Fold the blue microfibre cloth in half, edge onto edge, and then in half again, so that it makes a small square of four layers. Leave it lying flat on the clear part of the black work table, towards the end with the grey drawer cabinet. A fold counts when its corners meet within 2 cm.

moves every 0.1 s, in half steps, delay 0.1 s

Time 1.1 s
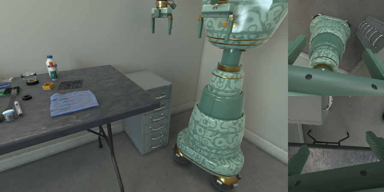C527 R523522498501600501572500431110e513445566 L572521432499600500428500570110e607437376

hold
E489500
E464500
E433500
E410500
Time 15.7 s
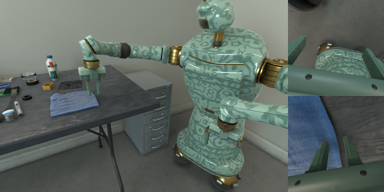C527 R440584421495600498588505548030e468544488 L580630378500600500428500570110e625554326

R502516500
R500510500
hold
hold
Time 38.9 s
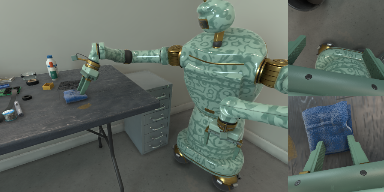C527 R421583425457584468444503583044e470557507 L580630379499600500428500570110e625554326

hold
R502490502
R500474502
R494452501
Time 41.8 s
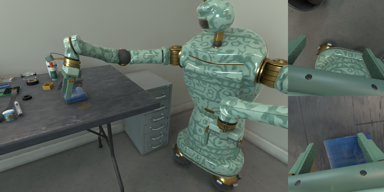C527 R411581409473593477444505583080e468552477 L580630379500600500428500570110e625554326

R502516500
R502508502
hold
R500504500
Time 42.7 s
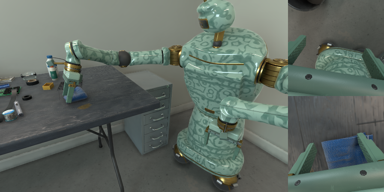C527 R411582409473593477444504583080e468552477 L580630379500600500428500570110e625554326

R493440517490502503500
R485434536481502507500
R476438551472504512500
R471442558468504513500
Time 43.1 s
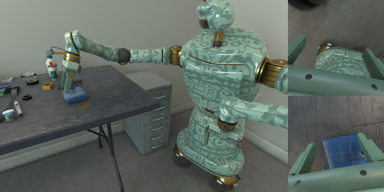C527 R409570415469589468445511583080e467550486 L580630378499600500428500570110e625554326

R471444558468504513500
R479454547474504510500
R485470532483502508500
R494486515
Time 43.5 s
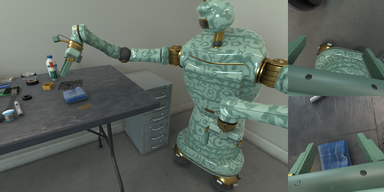C527 R403560425460578451446523581080e468552499 L580630379499600500428500570110e625554326

hold
hold
hold
R500498500
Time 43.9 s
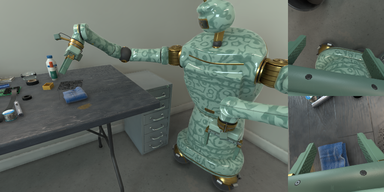C527 R403559427460577450446524580080e468552500 L580630379500600500428500570110e625554326

hold
hold
hold
hold
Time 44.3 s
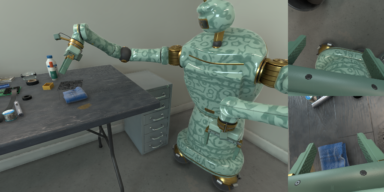C527 R402559426460577450446524580080e468552500 L580630379499600500428500570110e625554326

hold
hold
hold
hold
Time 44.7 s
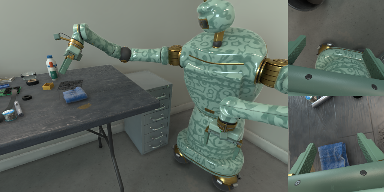C527 R402559426460577450446524580080e468552500 L580630379499600500428500570110e625554326

done
